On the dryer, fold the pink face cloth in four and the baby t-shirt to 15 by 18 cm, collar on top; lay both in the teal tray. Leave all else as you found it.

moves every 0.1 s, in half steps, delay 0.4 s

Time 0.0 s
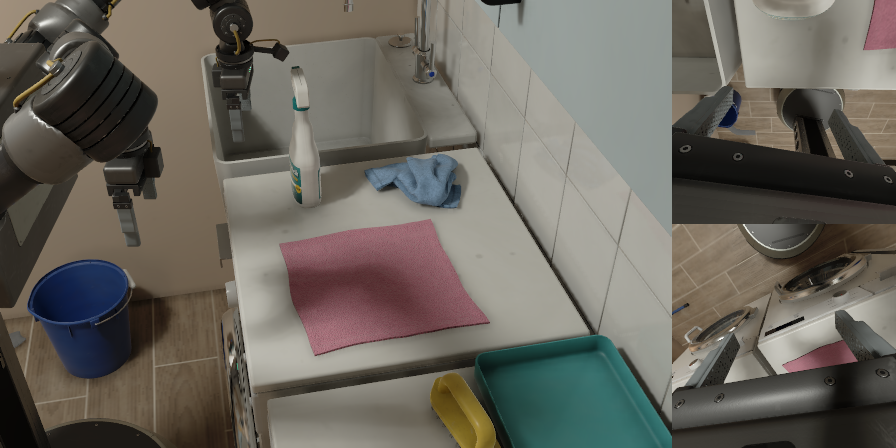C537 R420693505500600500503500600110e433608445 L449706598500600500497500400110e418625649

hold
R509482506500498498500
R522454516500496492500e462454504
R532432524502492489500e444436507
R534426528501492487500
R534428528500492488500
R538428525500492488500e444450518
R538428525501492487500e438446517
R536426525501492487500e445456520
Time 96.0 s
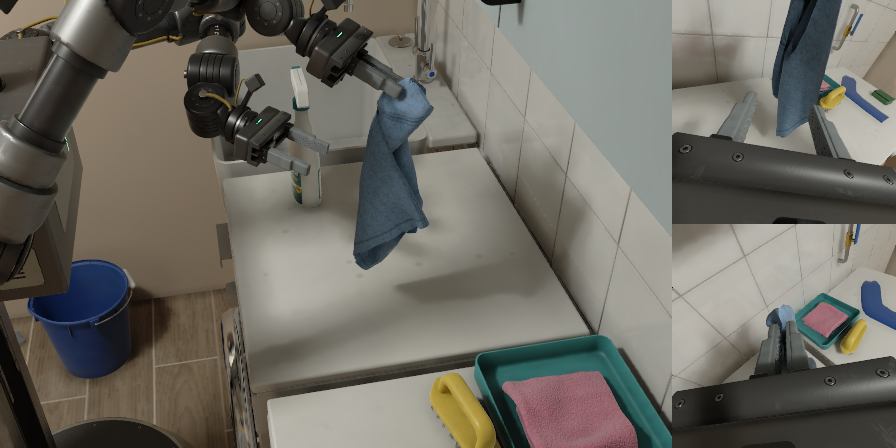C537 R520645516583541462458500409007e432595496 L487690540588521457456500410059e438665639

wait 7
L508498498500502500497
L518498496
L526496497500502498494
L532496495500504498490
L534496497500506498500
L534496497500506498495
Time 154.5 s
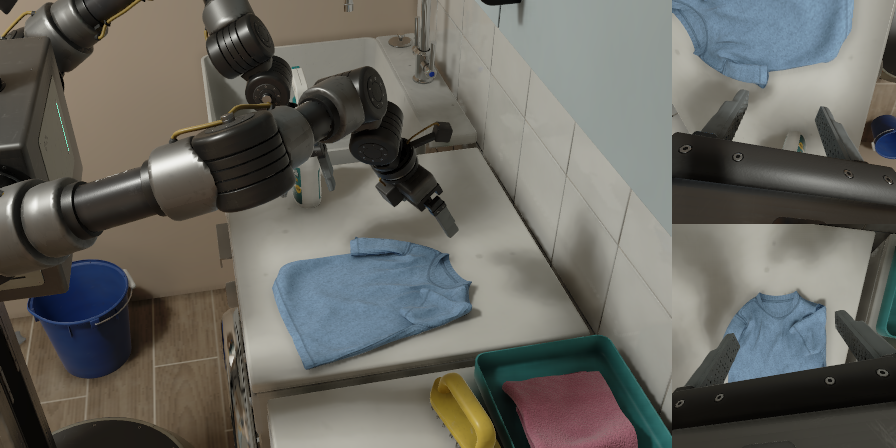C537 R532705521541588526554500416110e469633452 L481710546524597504404523518077e437614592

R501506526500508500500 L489502488516532497505
R501504526500508500500 L489502488516532497500
R503502524500508500500 L491504486516532497503
R501502526500508500500 L492504483516532497500
R501504526500508500500 L492506483516532497500
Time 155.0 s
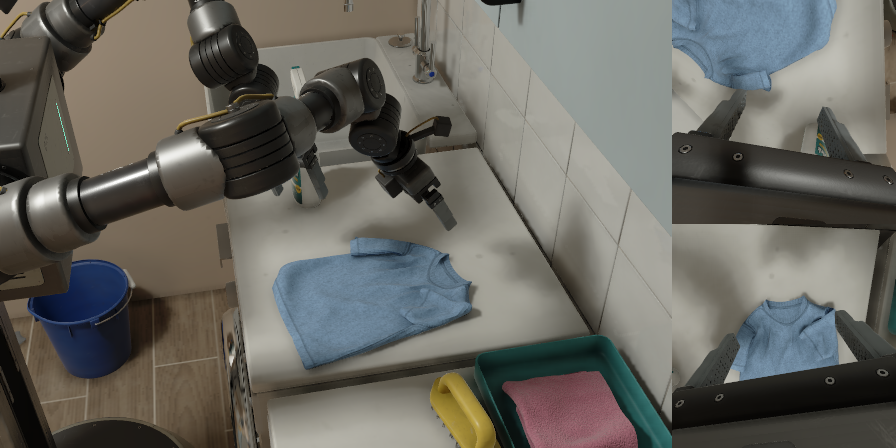C537 R533706528543588523548499412110e470634461 L479710544529595510415521547087e434610584

R501504526500508500500 L494506483516532497500
R501504526500508500500 L494508481516532497505e503510475
R501504526502508500500 L496508480516532497500e505514476
R502504528500508498500 L496510480516532497500e508516478
R502504528500508498500 L498510480515532495500e510520482
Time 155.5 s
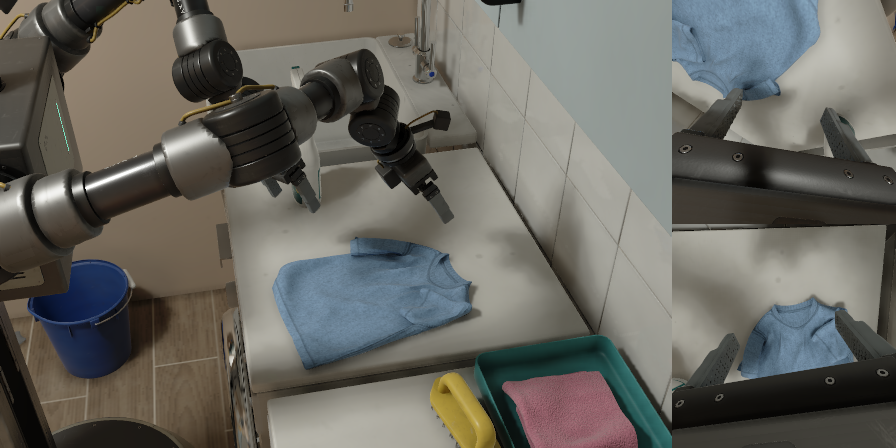C537 R534707534544588520541500409110e470635469 L476711540536592514433515573090e433609576

R499502527500508500500 L498510478515530495504e513524483
R500502520500506500500 L500508482514524497500e509518484
R501500516500504500500 L499508486510518498500e503510483
L500504492504510499500
hold
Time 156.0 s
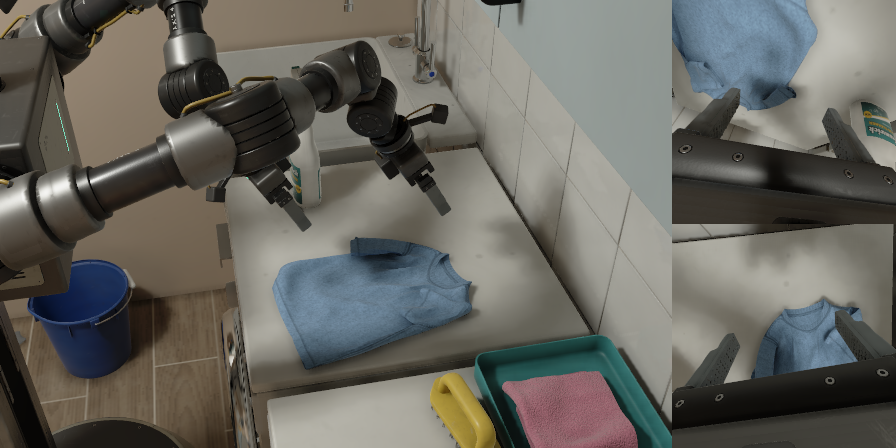C537 R534709541546587517535500406110e469637479 L475714535543589516457505590099e434612570

L500498500500500500500
hold
R500502502500500500493 L500502500500500500495
R498514502 L502512500
R497528505500500500484 L504524499500500500485e516526501
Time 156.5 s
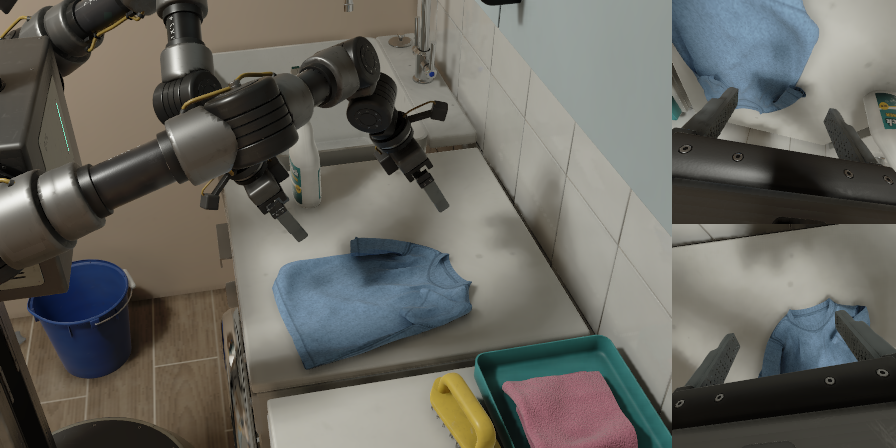C537 R535709544546588515532500405110e468638483 L476715533546588516467500594099e435615568

R497544507 L506538499e527544505
R498556509500500500489 L508546498500500500492e534558505
R498558509 L508550498
R496558509500498500488 L508550498500500500491
R493556507 L505548497e522552496
R495556507500500500489 L505548497500500498490e523556501
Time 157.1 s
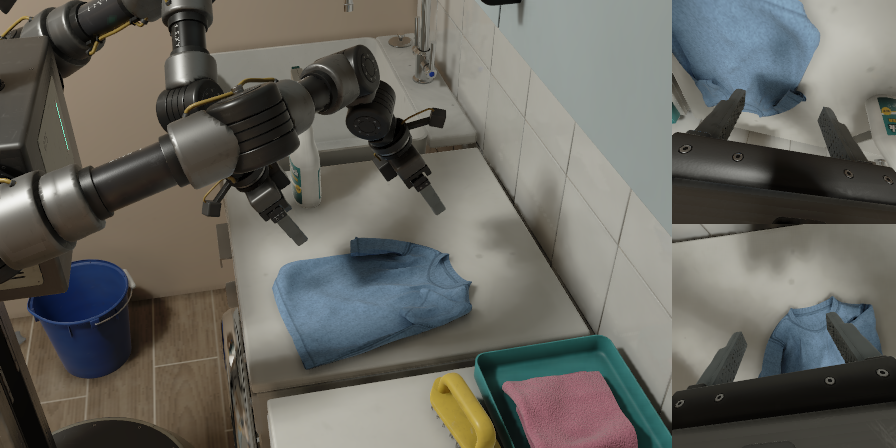C537 R534714545546588516532500405092e469641484 L476719532546588516467500594084e438620568

R498558509 L508548498e518552498
R496560511500500500489 L508550498500500500491
R494558511 L508548498
R495554507502498498494 L506546499500498500496
R497544507 L505538497
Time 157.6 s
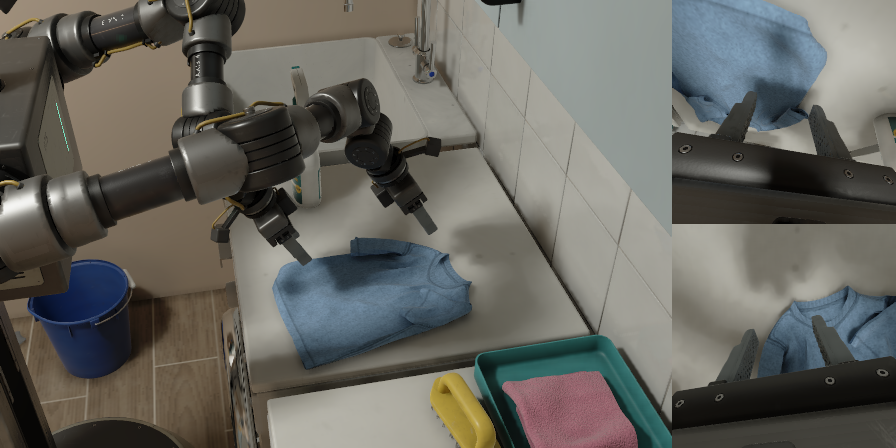C537 R533729547546588516533500406058e471651486 L478732532546587516467500594057e444633568

R499532504500500500500 L504528497e508532498
R498518502 L502514500e507524503
R498506502
hold
hold
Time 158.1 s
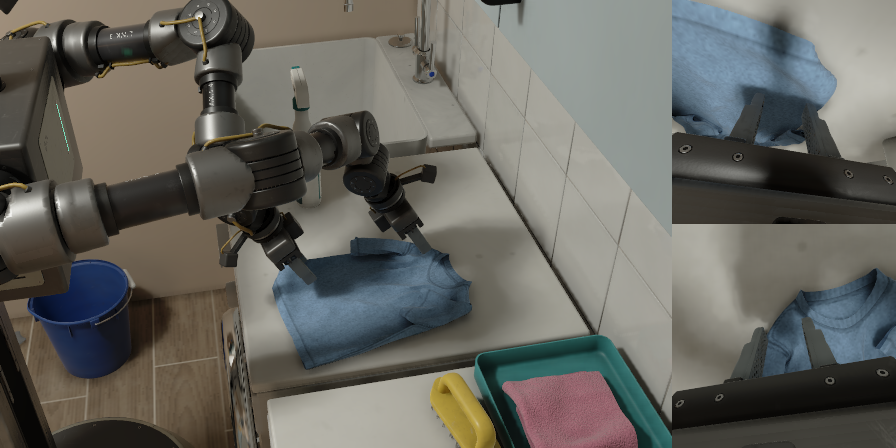C537 R532743549546587516534500406041e471660488 L480744531546588516466500594044e447644566

hold
hold
hold
R502500500
hold
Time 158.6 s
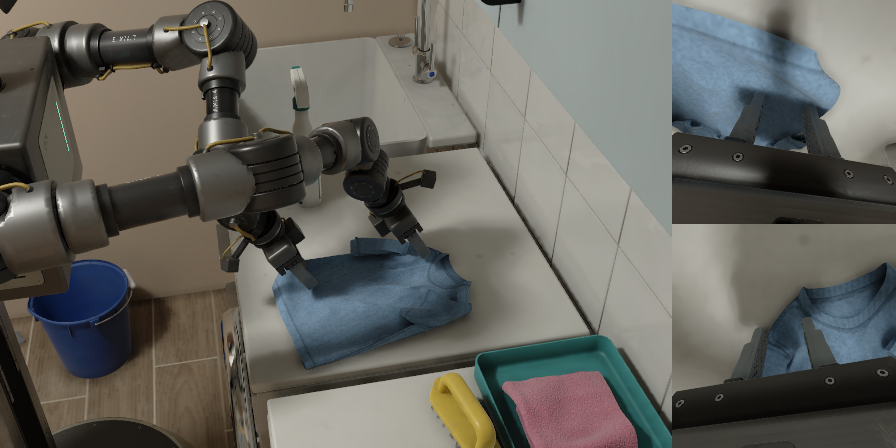C537 R532746550546587516533500406041e471662490 L480746531546587516466500594044e448647566

hold
hold
R498502500 L500502500
R498504500
R500506500 L498502500
R500506500 L498502500
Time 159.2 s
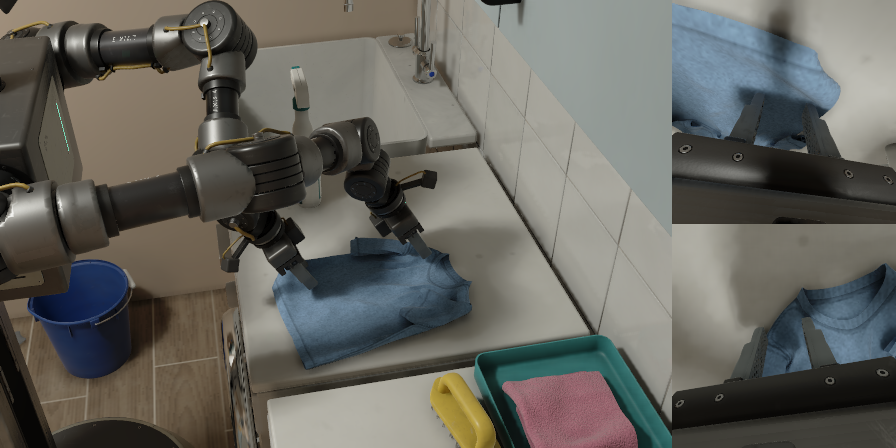C537 R533746550546587516533500406041e471662490 L481746531546587516466500594044e448647566

R500504500500500500492 L500502500500500500491
hold
R500502500
R498504500
R498506500 L500502500
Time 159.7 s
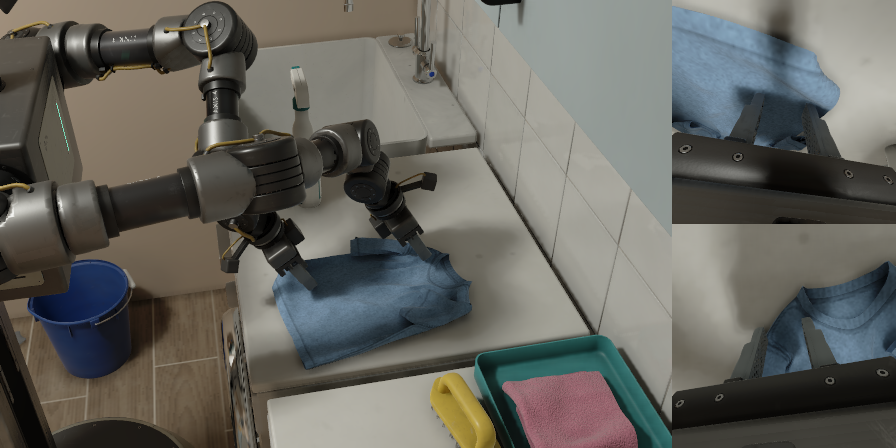C537 R533747550546587516533500406041e471663490 L480747531546587516466500594044e448647566

R500506500
R500506500500500500490 L500502500500500500491
R500506500500500500490
R500506500 L498502498
R500506500
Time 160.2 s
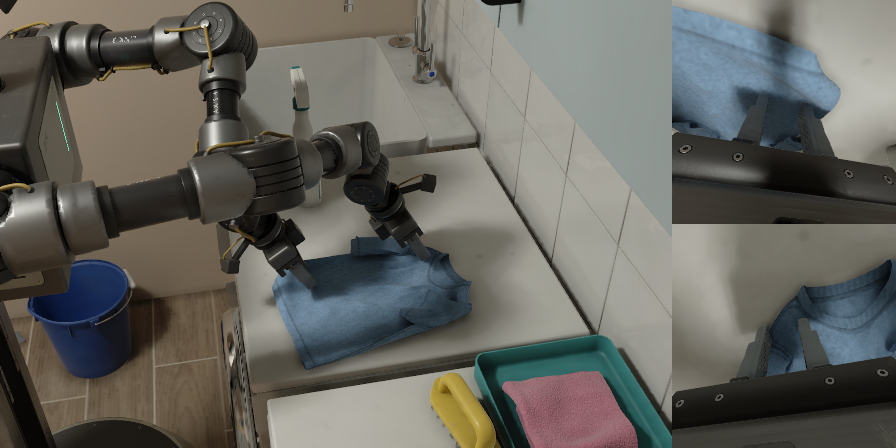C537 R532748550546587516533500406033e471664490 L481747531546587516466500594035e448647566

R500506500500500500492 L500502500500500500491
hold
hold
L500502500
R500506500500500500493 L500504500500500500483
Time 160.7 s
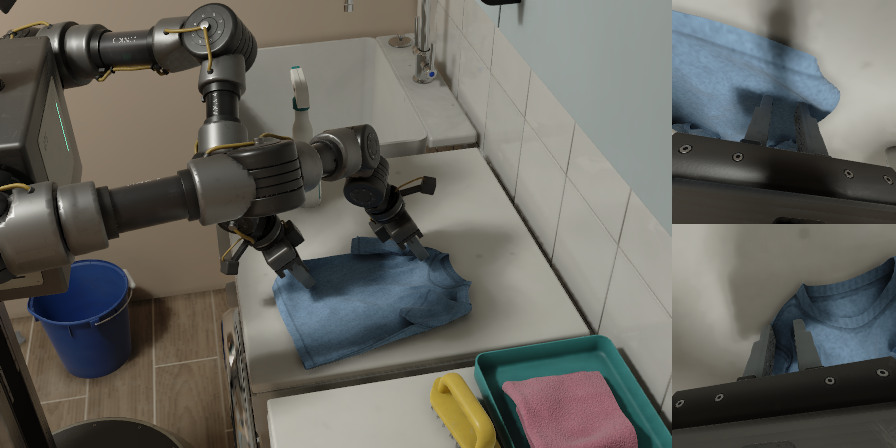C537 R532749550546587516533500406017e471665490 L480747531546587516466500594019e448648566

R500504500500500500493
R500506500500500502495
hold
L502502500
L502504500
hold
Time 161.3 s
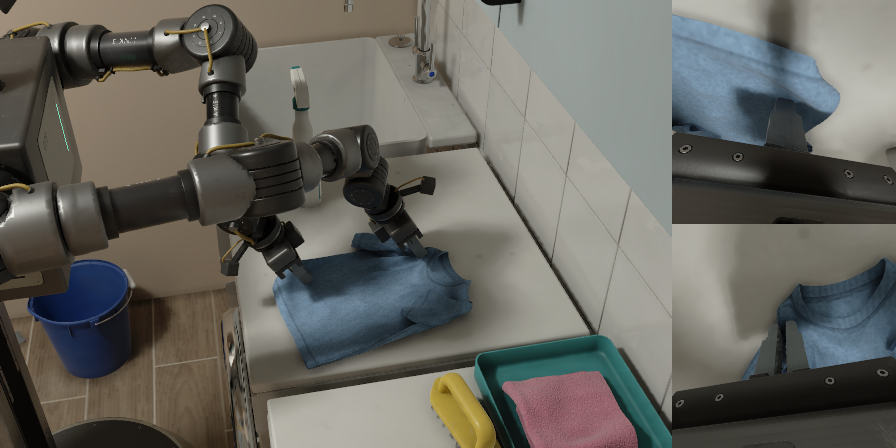C537 R532749550546587516533500406007e471665490 L480748531546587516466500594000e448648566

L500502502
L500504502
hold
hold
L500504500
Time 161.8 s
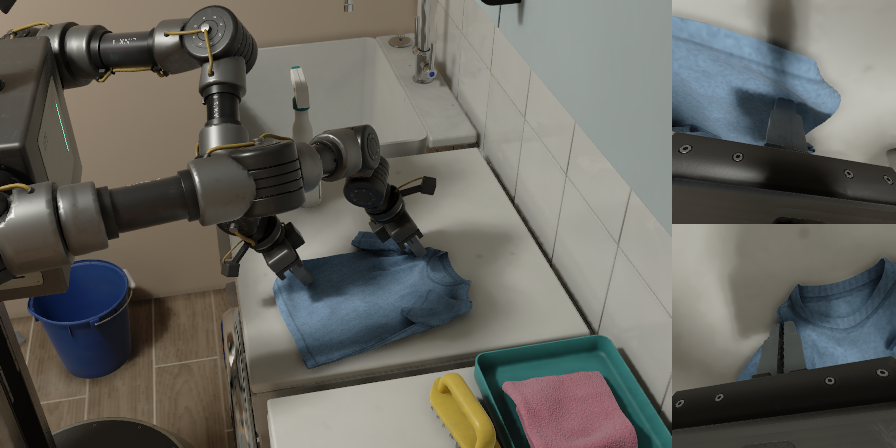C537 R532749550546587516533500406003e471665490 L480748531546587516466500594000e448649566

hold
hold
hold
L500506500
hold
hold
R500508500 L500504500
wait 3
L502494500
L502488500500500502528
hold
hold
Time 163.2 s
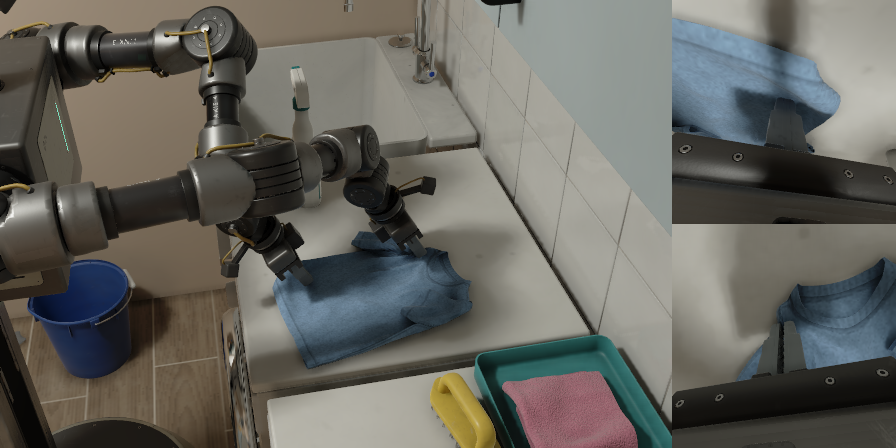C537 R532749550546587516533500406003e471665490 L480749531546587516466500594000e448649566

hold
hold
hold
L502500500500500500524
hold
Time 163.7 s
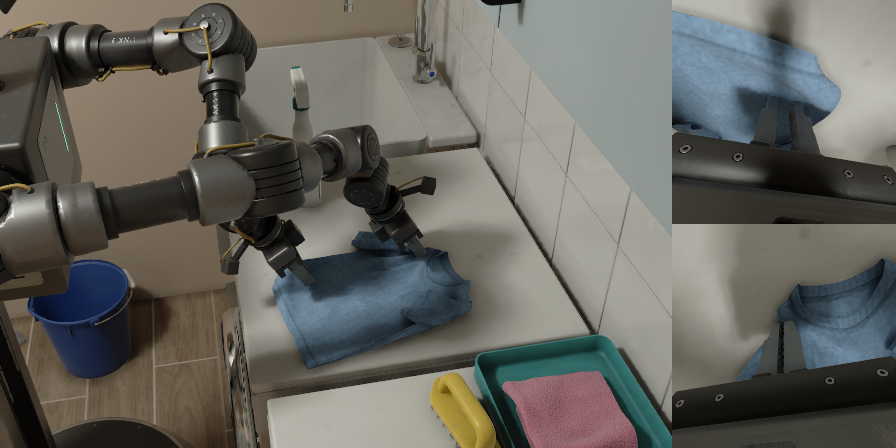C537 R532749550546587516533500406003e471665490 L480747531546587517466500594022e448648566

L502502500
L500504502
L500506502
L500506500
L502508500
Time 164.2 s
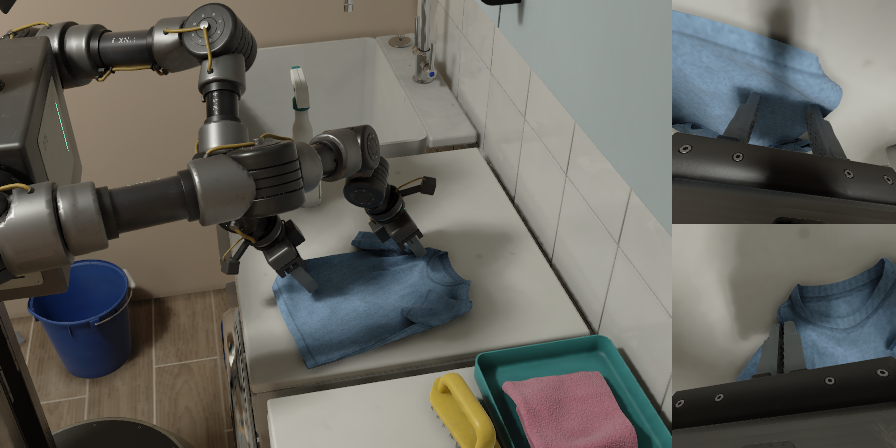C537 R532749550546587516533500406003e471665490 L480747531546587517466500594052e448648566

hold
hold
hold
hold
L500502500
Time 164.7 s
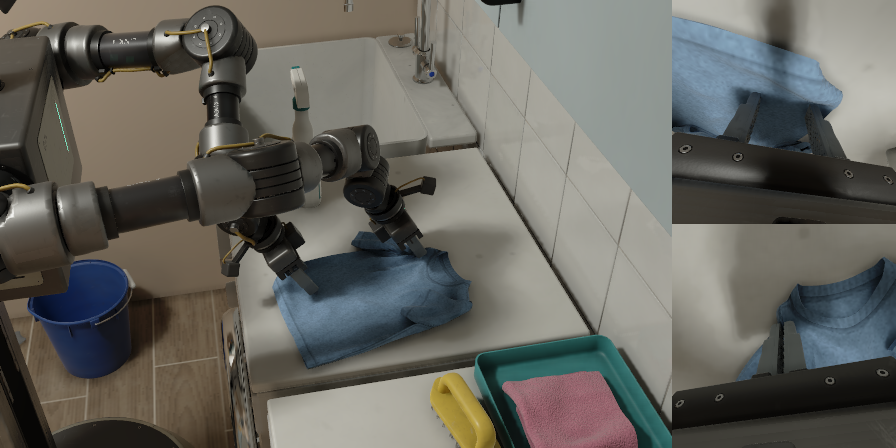C537 R532749550546587516533500406003e471665490 L480748531545587517466500594052e448649566

L500504500
L502506500
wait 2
L500506500
hold
L500508500500500502490
L502508500500500502490
L500506500500500500490
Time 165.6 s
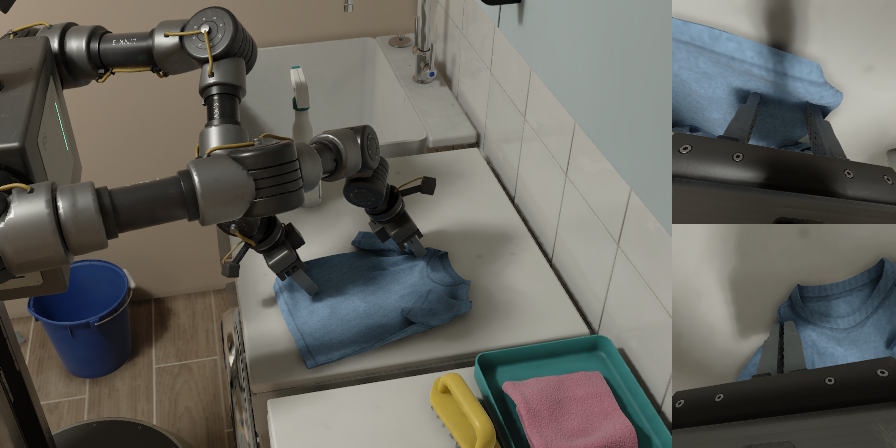C537 R532749550546587516533500406003e471665490 L480749531546587517466500594052e448649566

L500506502500500500490
L500508502500500502493
hold
L502506502500500502492
hold
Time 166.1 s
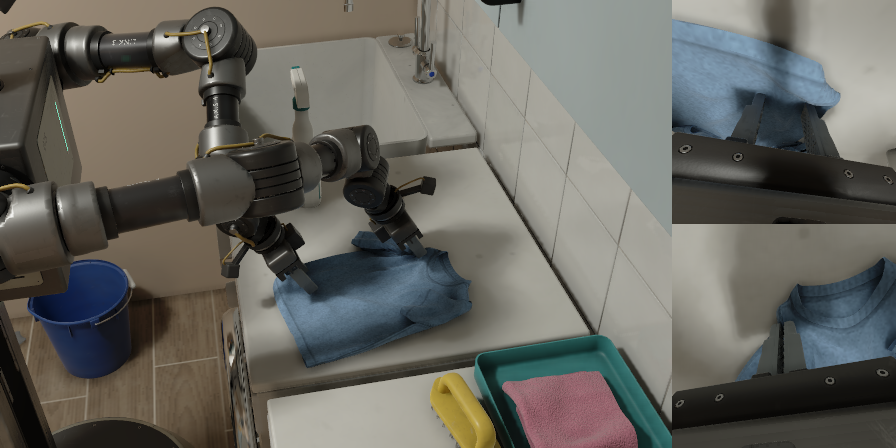C537 R532749550546587516533500406003e471665490 L480749531546587517466500594036e448649565

hold
L500508502498500500497
hold
hold
L502506502500500502493
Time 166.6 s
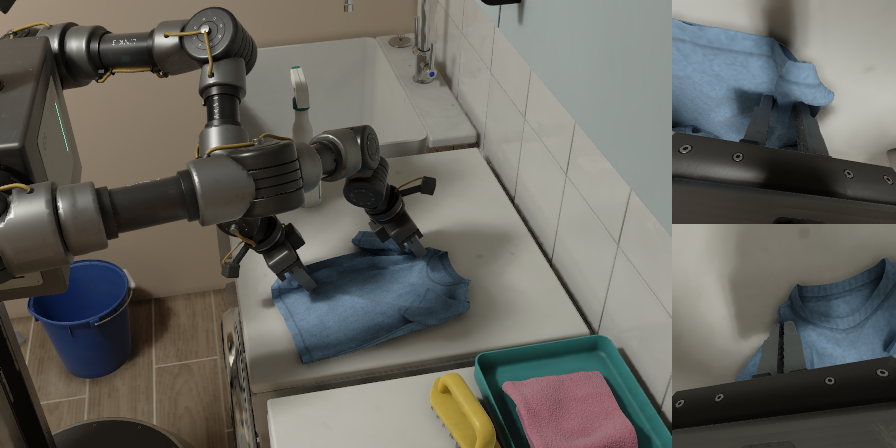C537 R532749550546587516533500406003e471665490 L480749531546587517466499594027e448649565

hold
L502508500500500502491
L500508500500500500491
L500506500
hold
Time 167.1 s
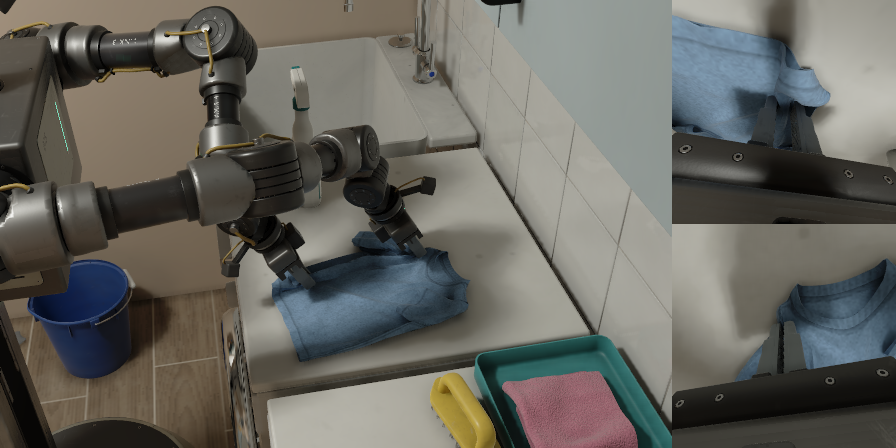C537 R532749550546587516533500406003e471665490 L480749531546587516466500594017e448649566

L500508500500500502495
hold
hold
hold
L500506500
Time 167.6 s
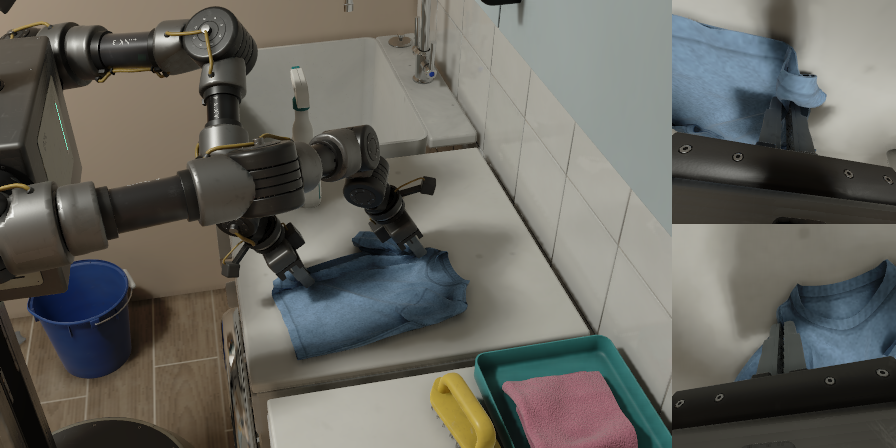C537 R532749550546587516533500406003e471665490 L481749531546587516466500594004e448649566

hold
hold
L500508500
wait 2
R502496498 L500496500500502502500
R501484496 L500484498
R502468491500502500500 L501470496498504500500
R501458487500504500500 L501460494
R501454485 L499456494500504500500
R501454485498502500500 L498456492
R501458484498504500500 L500460492500504502500
